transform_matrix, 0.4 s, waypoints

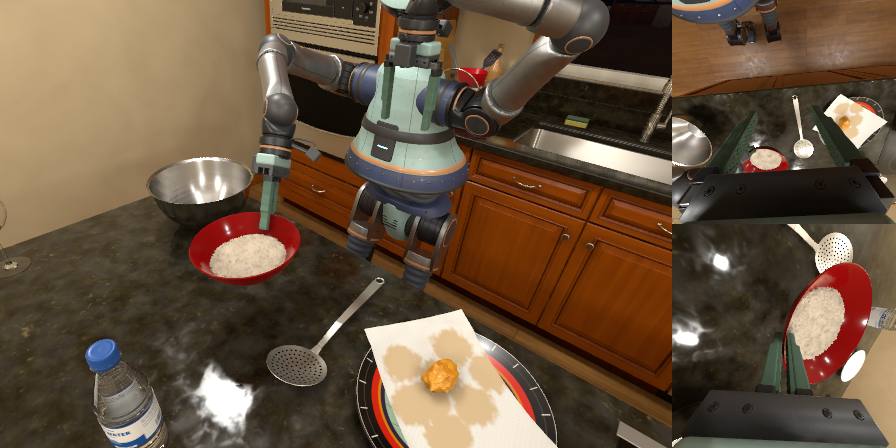R 604 39 143, 42 22 -88, 82 32 48, 6. L 366 188 346, 0 0 -100, 0 100 0, 80. Camera 1008 558 576, -64 -53 -55, -66 75 4
right matrix: -0.384 0.820 0.423 0.604 0.922 0.316 0.223 0.039 0.049 0.476 -0.878 0.143; gripper: 0.006
left matrix: -1.000 -0.001 -0.002 0.366 -0.001 1.000 -0.002 0.188 0.002 -0.002 -1.000 0.346; gripper: 0.080

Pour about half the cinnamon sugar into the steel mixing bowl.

right matrix: -0.173 0.899 0.403 0.562 0.962 0.067 0.263 -0.007 0.209 0.433 -0.877 0.198; gripper: 0.000
left matrix: -1.000 -0.001 -0.001 0.365 -0.001 1.000 -0.001 0.188 0.001 -0.001 -1.000 0.346
